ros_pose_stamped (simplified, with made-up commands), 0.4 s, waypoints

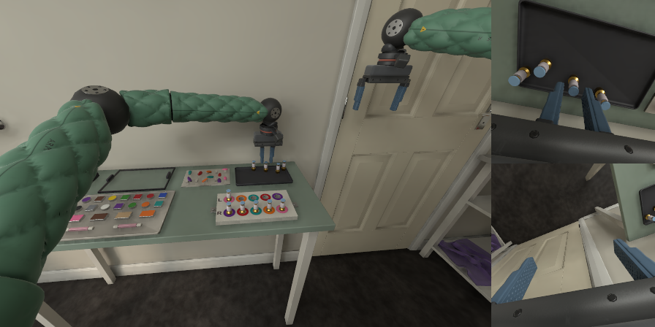R 801 -383 297, 0 0 -100, 0 100 0, 110. L 842 -39 61, 0 0 -100, -16 99 0, 27. Camera 153 3 433, 87 6 -49, 7 -100 0
right_pose: {position: {x: 0.8011, y: -0.3831, z: 0.2966}, orientation: {x: 0.000, y: -1.000, z: -0.001, w: 0.001}}
right_gripper: {position: 0.1100}
left_pose: {position: {x: 0.8422, y: -0.0390, z: 0.0614}, orientation: {x: -0.078, y: 0.997, z: 0.001, w: 0.002}}
left_gripper: {position: 0.0270}

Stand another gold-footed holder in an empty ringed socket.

right_pose: {position: {x: 0.8016, y: -0.3830, z: 0.2963}, orientation: {x: 0.000, y: -1.000, z: -0.001, w: 0.001}}
left_pose: {position: {x: 0.8427, y: -0.0385, z: 0.0373}, orientation: {x: -0.078, y: 0.997, z: 0.001, w: 0.002}}
